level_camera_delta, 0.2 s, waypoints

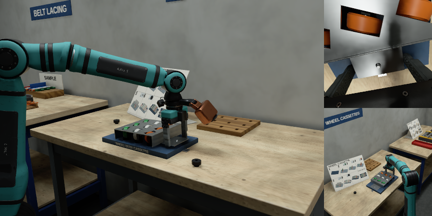R 40 380 1090, 3 100 -2, 63 0 78, 100. Camera 420, -1 23 97, 100 4 0

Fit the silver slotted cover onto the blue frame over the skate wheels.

R500506500502500501490
